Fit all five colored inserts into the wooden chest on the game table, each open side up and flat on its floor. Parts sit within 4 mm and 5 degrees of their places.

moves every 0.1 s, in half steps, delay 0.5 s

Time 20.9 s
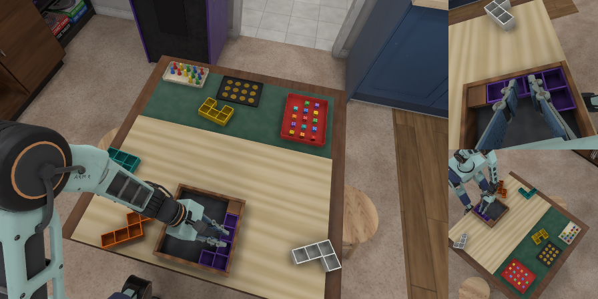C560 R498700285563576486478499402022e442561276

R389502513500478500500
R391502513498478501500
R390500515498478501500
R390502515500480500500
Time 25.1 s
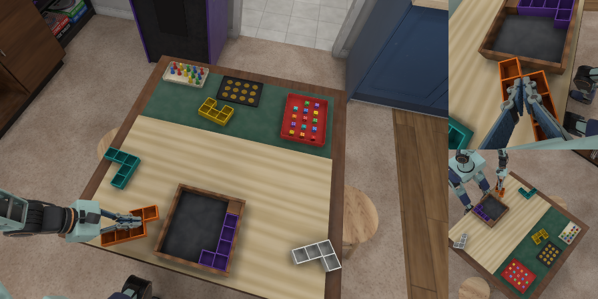C560 R440697294563576513519500402002e415559269

R591508470500530500500
R572514475502522499500
R547518484501514498500
R523516493
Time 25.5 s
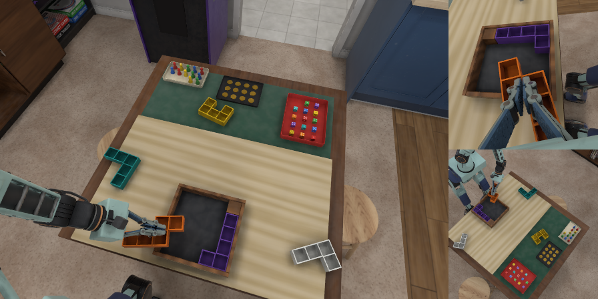C560 R461695287565576497495500400002e426557269

R506512500500502500500
hold
hold
hold
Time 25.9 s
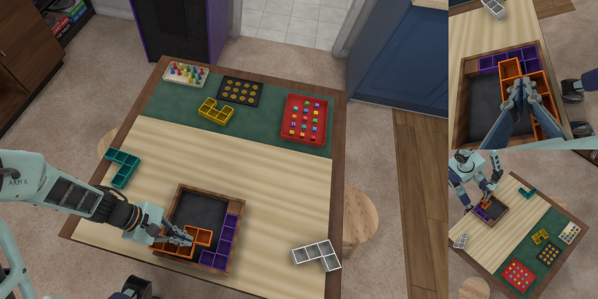C560 R478697281563576485477500403002e432558272

R498508499
R498514499
R500516500
R501514502499500502500
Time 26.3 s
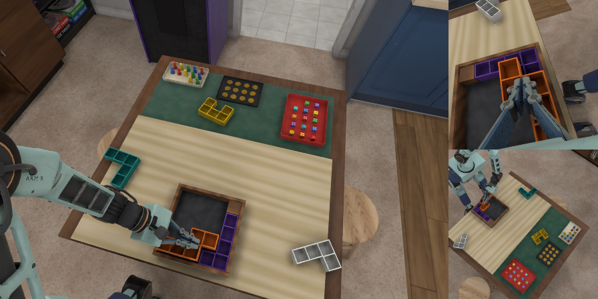C560 R481700280563576483474500404002e433560275

R500516500
R500518500
R499520498
R501524498
